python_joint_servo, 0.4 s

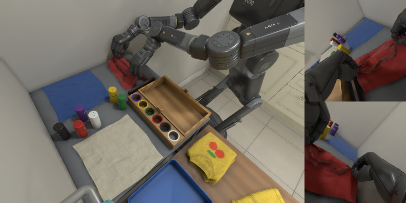R joints 20 23 -10 77 53 -37 -32, 591 -254 65, 38 16 -91, 84 35 41, 0, tips 18 47 121, 21 60 126, 3 53 124, -13 50 122, -27 52 109. L joints 63 -9 -91 58 26 -80 100, 524 -99 67, 3 -2 -100, -93 -37 -2, 0, tips 17 -46 121, 18 -59 126, 4 -53 123, -13 -51 122, -27 -53 109. Torso joints 397. Base. Camera 675 500 608, -25 -57 -78, -95 30 8
right.servo_j([0.346, 0.402, -0.180, 1.345, 0.918, -0.648, -0.556])
right.gripper.move(0.000)
right.move_thumb(0.018, 0.047, 0.121)
right.move_index(0.021, 0.060, 0.126)
right.move_middle(0.003, 0.053, 0.124)
right.move_ring(-0.013, 0.050, 0.122)
right.move_little(-0.027, 0.052, 0.109)
left.servo_j([1.092, -0.155, -1.596, 1.009, 0.459, -1.400, 1.741])
left.gripper.move(0.000)
left.move_thumb(0.017, -0.046, 0.121)
left.move_index(0.018, -0.059, 0.126)
left.move_middle(0.004, -0.053, 0.123)
left.move_ring(-0.013, -0.051, 0.122)
left.move_little(-0.027, -0.053, 0.109)
torso.move(0.397)
base.move(0.000, 0.000, 0.000)

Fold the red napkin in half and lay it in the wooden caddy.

right.servo_j([0.351, 0.403, -0.150, 1.412, 0.864, -0.726, -0.493])
right.move_thumb(0.020, 0.070, 0.108)
right.move_index(0.020, 0.039, 0.117)
right.move_middle(0.005, 0.047, 0.121)
right.move_ring(-0.013, 0.051, 0.122)
left.servo_j([1.123, -0.138, -1.571, 1.070, 0.476, -1.453, 1.731])
left.move_thumb(0.019, -0.068, 0.109)
left.move_index(0.020, -0.039, 0.118)
left.move_middle(0.004, -0.048, 0.121)
